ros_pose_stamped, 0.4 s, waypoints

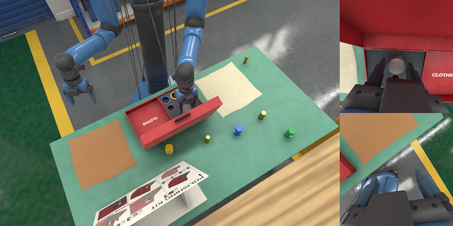R 355 -390 942, 19 -3 -98, -15 -99 0, 94. L 466 80 892, 17 3 -99, 16 -99 0, 54. Base. Camera 998 -77 1843, -48 7 -88, 20 98 -4
right_pose: {position: {x: 0.3547, y: -0.3896, z: 0.9420}, orientation: {x: 0.992, y: -0.075, z: 0.097, w: 0.006}}
right_gripper: {position: 0.0940}
left_pose: {position: {x: 0.4657, y: 0.0803, z: 0.8925}, orientation: {x: -0.993, y: -0.081, z: -0.084, w: 0.006}}
left_gripper: {position: 0.0536}
base: {forward: 0.0000, left: 0.0000, turn_left: 0.000}

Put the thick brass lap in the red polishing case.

right_pose: {position: {x: 0.3546, y: -0.3896, z: 0.9421}, orientation: {x: 0.992, y: -0.075, z: 0.097, w: 0.006}}
left_pose: {position: {x: 0.4525, y: 0.1362, z: 0.9258}, orientation: {x: -0.993, y: -0.086, z: -0.085, w: 0.006}}
